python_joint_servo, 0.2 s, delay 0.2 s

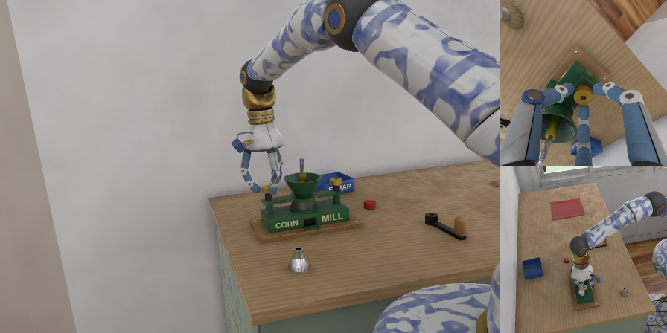R joints -22 48 -7 62 4 71 4, 621 176 114, 0 -3 -100, 98 20 -1, 34, tips 0 -25 147, 22 13 147, -22 13 146. Torso joints 578. Base. Camera -213 364 369, 96 -17 -23, -19 -98 -8
arm.servo_j([-0.376, 0.835, -0.118, 1.077, 0.063, 1.245, 0.078])
arm.gripper.move(0.034)
arm.move_thumb(0.000, -0.025, 0.147)
arm.move_index(0.022, 0.013, 0.147)
arm.move_middle(-0.022, 0.013, 0.146)
torso.move(0.578)
base.move(0.000, 0.000, 0.000)

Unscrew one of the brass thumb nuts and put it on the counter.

arm.servo_j([-0.386, 0.839, -0.138, 1.071, 0.080, 1.251, 0.182])
arm.gripper.move(0.031)
arm.move_thumb(0.000, -0.022, 0.147)
arm.move_index(0.019, 0.011, 0.147)
arm.move_middle(-0.021, 0.012, 0.147)
